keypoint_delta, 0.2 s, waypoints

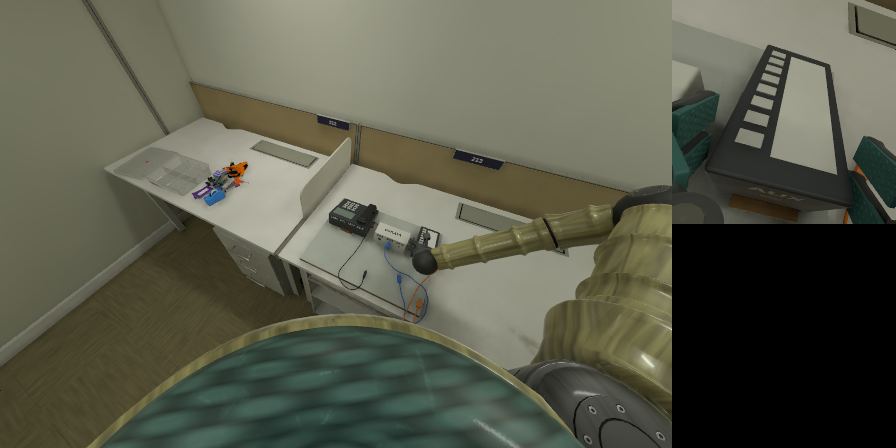R 388 819 542, 36 65 67, 88 -1 -47, 104. Camera 899, 0 77 64, 100 0 0

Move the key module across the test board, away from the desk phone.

R495479487535499482464500519
